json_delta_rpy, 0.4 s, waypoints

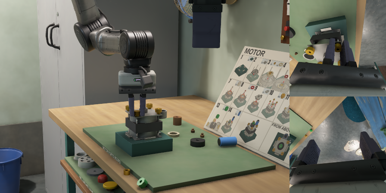R 420 -300 361, 0 0 -100, 0 -100 0, 94. L 259 153 128, 0 -1 -100, -99 -17 0, 16. Base. Camera 400 -1014 418, -10 97 -21, 99 10 0

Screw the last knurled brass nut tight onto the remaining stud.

{"right": {"position": {"x": -0.1, "y": -0.1, "z": 0.1}}, "left": {"position": {"x": 0.0, "y": 0.0, "z": 0.2}, "rotation": {"roll": 0.4, "pitch": 0.1, "yaw": -48.9}, "grip": 0.09}}
